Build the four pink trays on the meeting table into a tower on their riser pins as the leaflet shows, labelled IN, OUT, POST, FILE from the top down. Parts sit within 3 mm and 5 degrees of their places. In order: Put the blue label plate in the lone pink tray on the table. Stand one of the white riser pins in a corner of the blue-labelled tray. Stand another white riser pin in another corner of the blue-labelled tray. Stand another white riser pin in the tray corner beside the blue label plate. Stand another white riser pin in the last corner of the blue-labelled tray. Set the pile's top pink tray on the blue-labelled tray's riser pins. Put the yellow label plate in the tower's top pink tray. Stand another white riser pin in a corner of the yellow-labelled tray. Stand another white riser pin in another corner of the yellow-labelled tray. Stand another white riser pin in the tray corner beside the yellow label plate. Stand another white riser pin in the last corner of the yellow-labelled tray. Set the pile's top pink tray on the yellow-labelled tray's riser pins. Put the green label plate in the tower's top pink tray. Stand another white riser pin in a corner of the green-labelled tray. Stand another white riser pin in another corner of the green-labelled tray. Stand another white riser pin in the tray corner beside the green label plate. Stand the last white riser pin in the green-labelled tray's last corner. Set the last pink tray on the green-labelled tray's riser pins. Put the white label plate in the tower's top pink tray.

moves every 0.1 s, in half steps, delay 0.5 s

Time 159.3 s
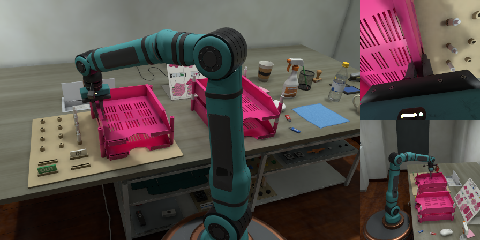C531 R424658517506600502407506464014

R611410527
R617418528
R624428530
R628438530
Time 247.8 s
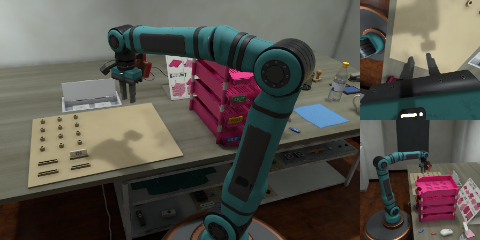C531 R452636496502600499423502564032

R394576436501540503500
R397580438501538503500
R406586442501538503500
R423582453499532502500
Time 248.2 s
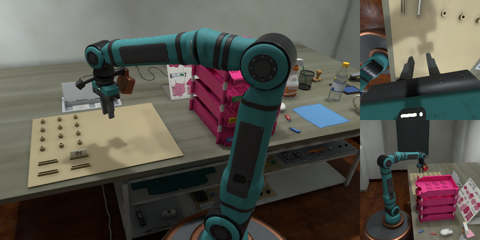C531 R436645486502600500436501577032

R450572467499524502500
R473552483499514502500
R491530492
hold
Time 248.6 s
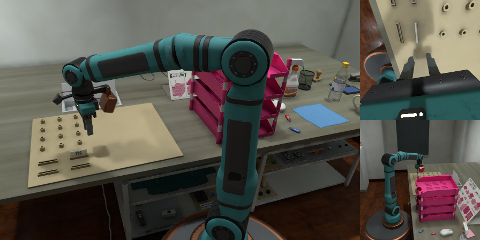C531 R419658477501600500454500589032

R501502498
hold
hold
hold
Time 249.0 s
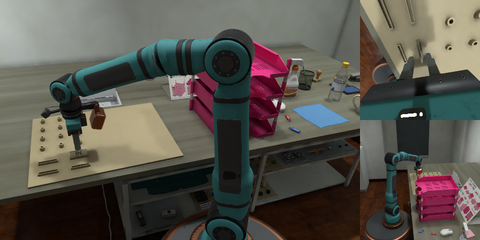C531 R413668472501600500464500593032

hold
hold
R503496502
hold
hold
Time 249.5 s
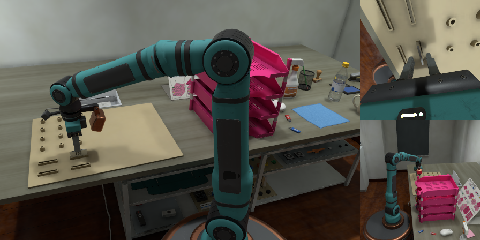C531 R412669472500600500464500593032

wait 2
R503514499
R503528499
R503538499
R503536499
R503524499
R503512499
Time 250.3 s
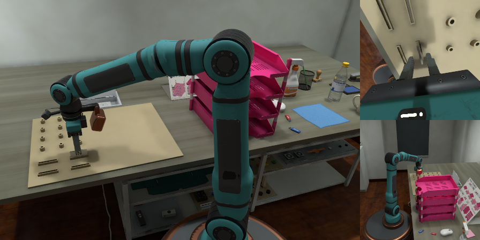C531 R413668473500600500464500593032

hold
R503498499502500501468
hold
hold
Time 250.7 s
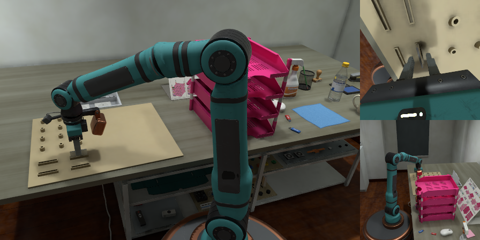C531 R413674473500600500464500593032

hold
hold
hold
R503478499
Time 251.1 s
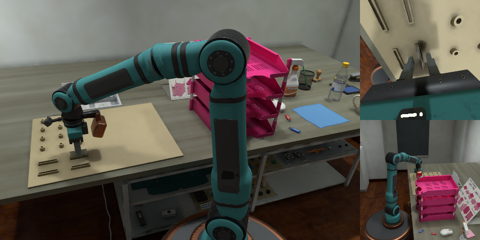C531 R413675473500600500464500593020

R507454500
R524424504
R547402509
R572392513
R592392516
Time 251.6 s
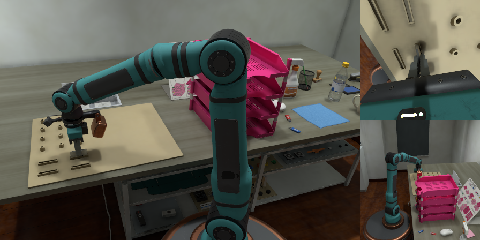C531 R413675473500600500464500593004

R607398519
R615402522
R619408522
R622410521
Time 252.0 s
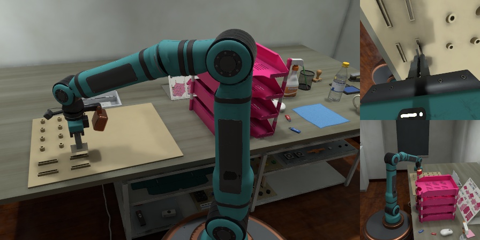C531 R417664474500600500464499593004

R623414523
R625416524
R627418525
R627418525
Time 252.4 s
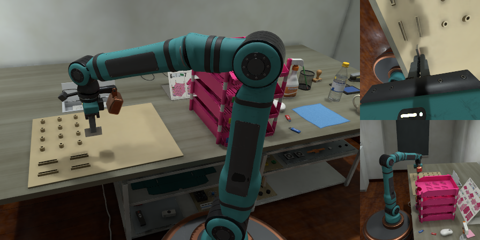C531 R433648477499600500464500593004

R625418524
R625418524
R625418524
R625418524
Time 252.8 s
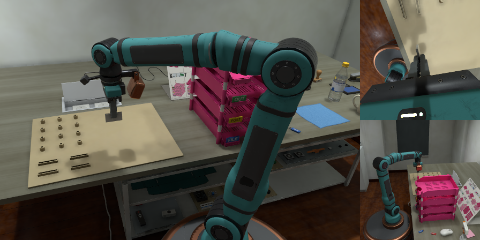C531 R452634481499600500464500593004

R625416524
R625416524
R625418524
R626420522
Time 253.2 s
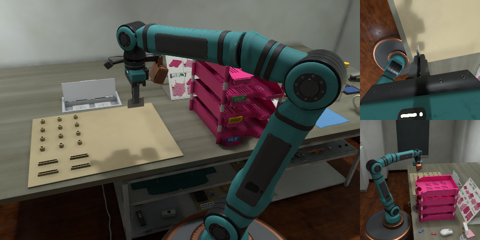C531 R472622485499600500464500593004

R628422523
R630424524
R631428525499502497500
R631432525
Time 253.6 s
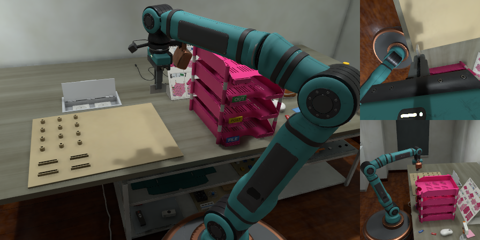C531 R492609489499600500464500593004

R630436524
R629442526
R627452525
R627460525
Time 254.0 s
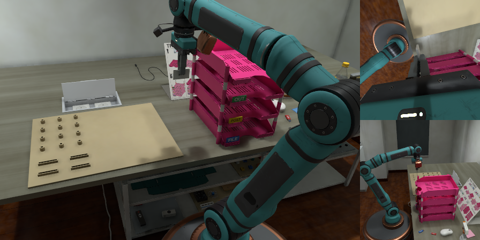C531 R512596493499600500464500593004

R629478526
R630500527
R622532524
R601568520
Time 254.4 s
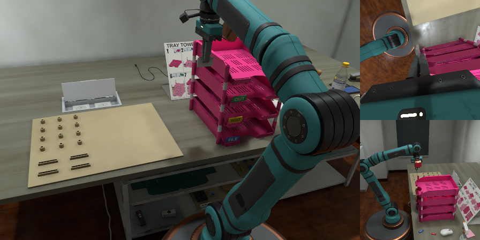C531 R532586497499600500465500594004

R571590515
R542588508
R519568503
R509540501
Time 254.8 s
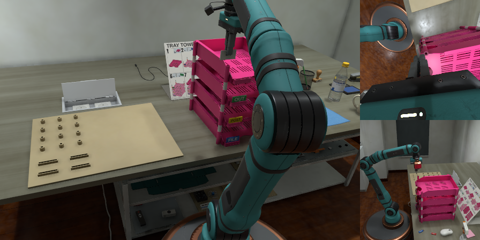C531 R552583501499600500465500594004

hold
hold
hold
hold
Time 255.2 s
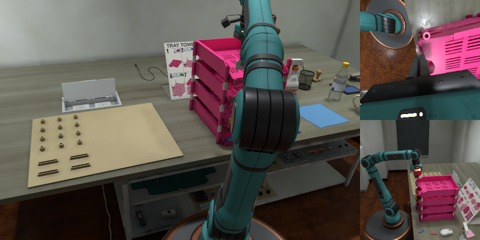C531 R563596504500600499465500594004

hold
hold
hold
R499500497
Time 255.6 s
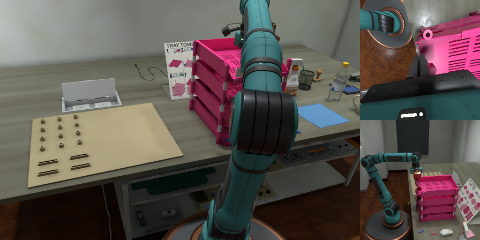C531 R564600504500600500465500594004

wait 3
R500502500
R500508500
R501516498
R501520498
R503520499
R503520499
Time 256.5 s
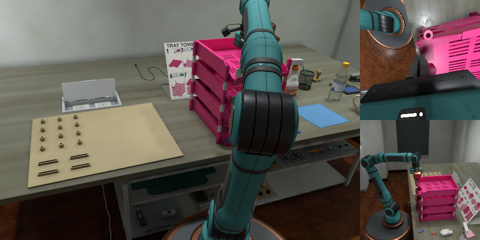C531 R563600504500600500465500594004

R500516500
R501508498
hold
hold
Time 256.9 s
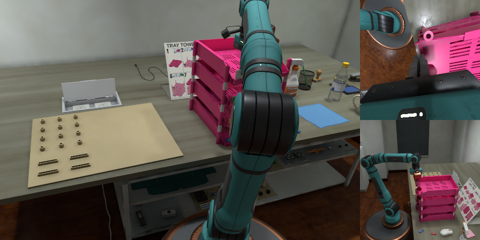C531 R563602504500600500465500594004

R501500498500500500522
hold
hold
hold
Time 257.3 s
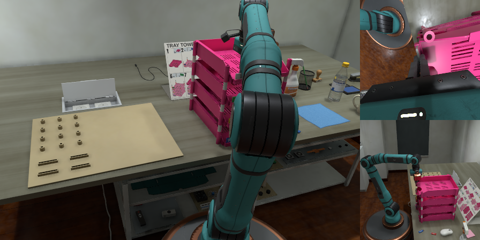C531 R563605504500600500465500594004

R500488500
R500468500
R502438494500500500540
R504406483500500500540
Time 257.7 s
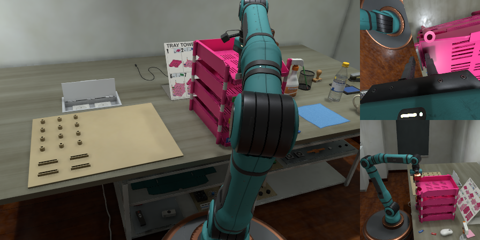C531 R563605504500600500465500594026

R508392462500500500540
R511394435500500500540
R512412422499500502534
R513436425
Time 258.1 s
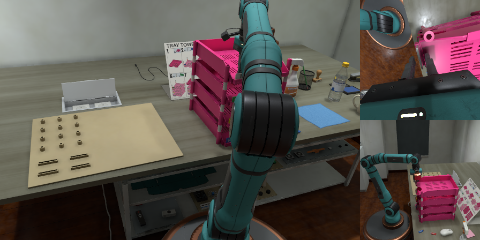C531 R563601504500600500465500594036

R510460444
R506480468500500500500
hold
hold
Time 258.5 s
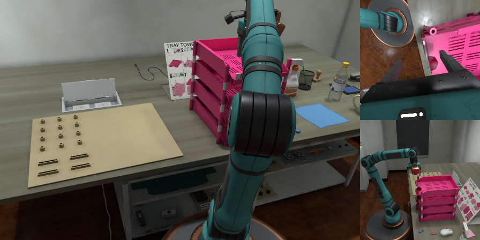C531 R565585496500600500465500594110

hold
hold
hold
hold
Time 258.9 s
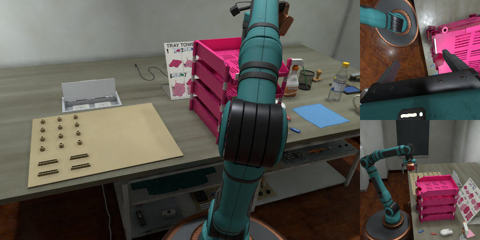C531 R566580489500600500465500594110

hold
hold
hold
hold
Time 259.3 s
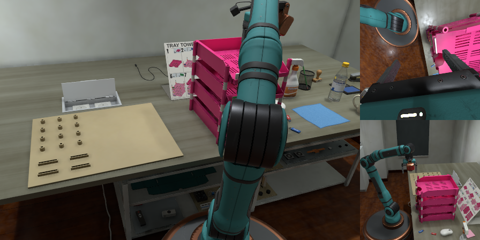C531 R566580489500600500465500594110

hold
hold
hold
hold
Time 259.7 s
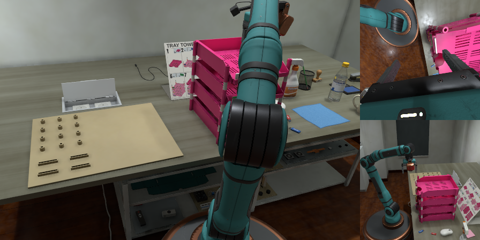C531 R566580489500600500465500594110

done
